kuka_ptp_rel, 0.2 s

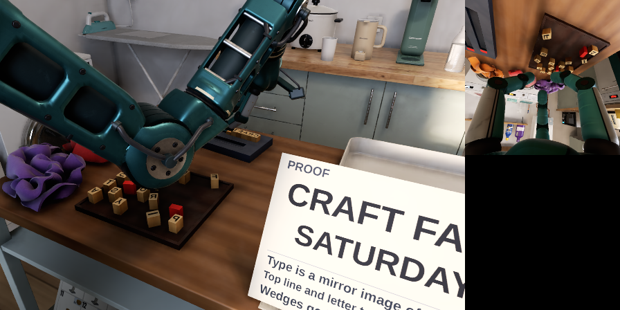R joints 25 36 99 35 -107 -166, 524 -65 174, -10 54 -83, -98 9 18, 33, tips 0 -25 152, 21 12 152, -22 12 152. Torso joints 689. Base. Camera 1 -355 406, 79 39 -47, 45 -89 2

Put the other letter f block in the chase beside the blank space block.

PTP_REL {A1 0.00, A2 0.13, A3 -0.20, A4 -0.01, A5 0.03, A6 -0.02}
GRIP(32.7)
